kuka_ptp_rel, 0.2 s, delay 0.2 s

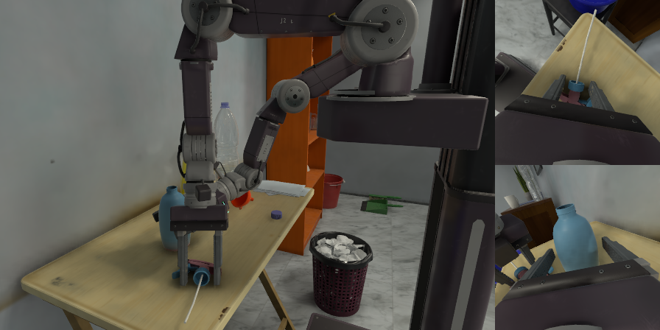R joints -36 107 52 146 57 12, 481 268 66, 41 88 -26, 91 -42 0, 110. L joints 15 74 105 -78 20 -3, 335 353 16, -14 30 -94, 91 42 0, 55. Torso joints 718. Camera 32 766 388, 41 -87 -27, -91 -42 -1

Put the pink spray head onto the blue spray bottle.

R: PTP_REL {A1 0.01, A2 -0.03, A3 0.06, A4 0.01, A5 0.03, A6 -0.03}
L: PTP_REL {A1 -0.01, A2 0.00, A3 0.02, A4 -0.07, A5 -0.01, A6 0.06}
L: GRIP(47.9)
